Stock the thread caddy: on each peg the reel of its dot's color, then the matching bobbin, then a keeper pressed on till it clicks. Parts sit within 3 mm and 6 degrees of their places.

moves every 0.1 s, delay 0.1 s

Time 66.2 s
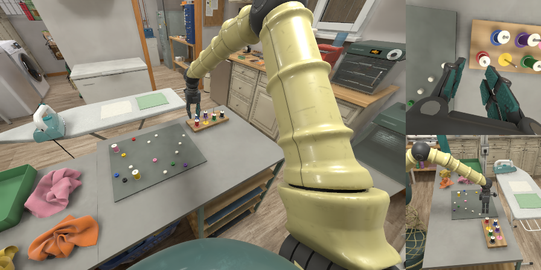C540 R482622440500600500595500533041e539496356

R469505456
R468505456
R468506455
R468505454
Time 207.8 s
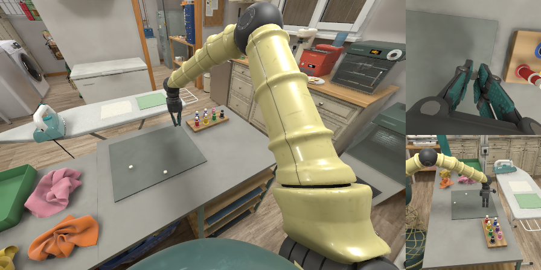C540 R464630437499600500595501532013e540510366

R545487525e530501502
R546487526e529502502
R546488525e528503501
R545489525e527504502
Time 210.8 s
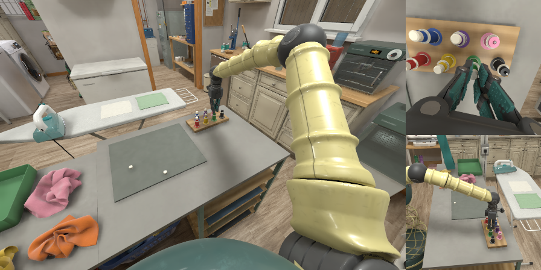C540 R519629468500600500595500532013e569521370

R499507500
R499506500
R500505500
R500504499
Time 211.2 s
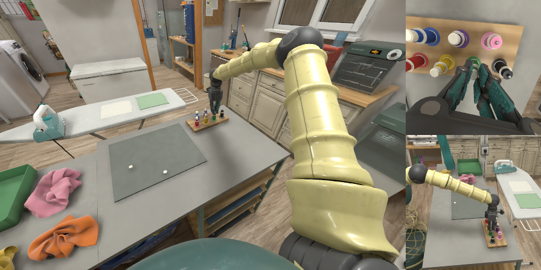C540 R519631468500600500595500532013e569522371

hold
hold
hold
R499502500500500500517
R499501500
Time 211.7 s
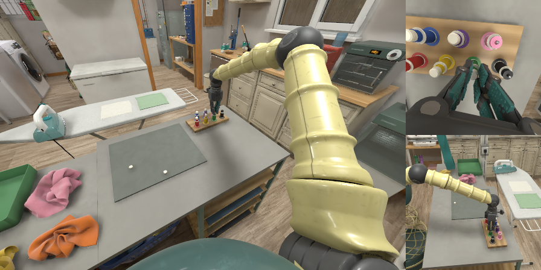C540 R519631469500600500595500532014e569522371

hold
R500498499
hold
hold
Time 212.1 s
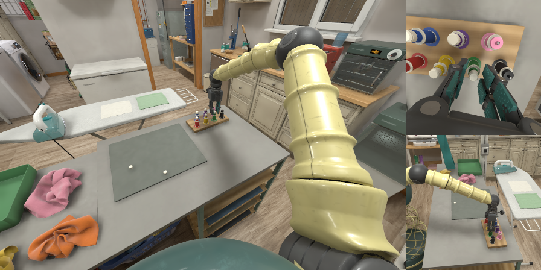C540 R519632468500600500595500532031e569522371

hold
R500487500e503496498
R498475497e504489494
R491468485e504479489
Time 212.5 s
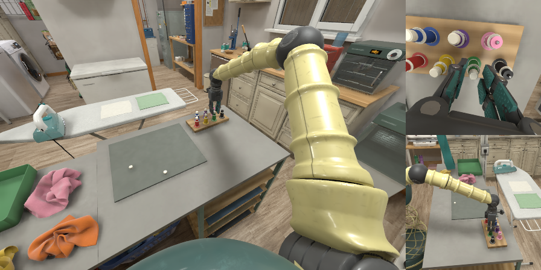C540 R519628468500600500595500532031e570520369

R482471471e503472484
R475484460e501471484
R473499454e497475486
R472508453e494479488
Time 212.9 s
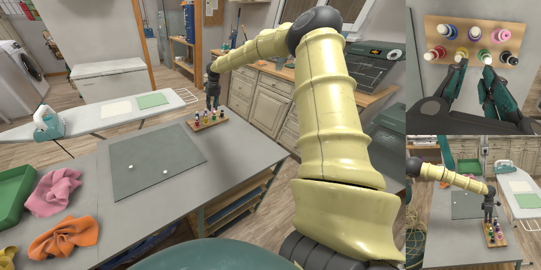C540 R511620455500600501595500532031e570508363

R471510454e492482489
R471509453e490483490
R471509452e488483490
R471509452e485484490
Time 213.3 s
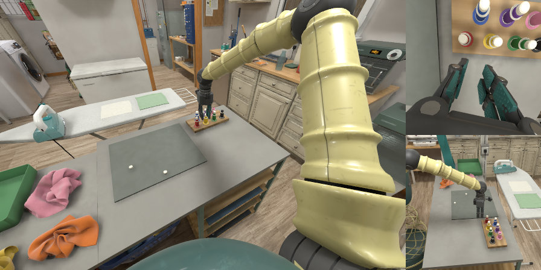C540 R499624435500600501595500532031e566500358

R471510453e483485491
R471510453e481486491
R471509453e479486491
R472509453e477488491
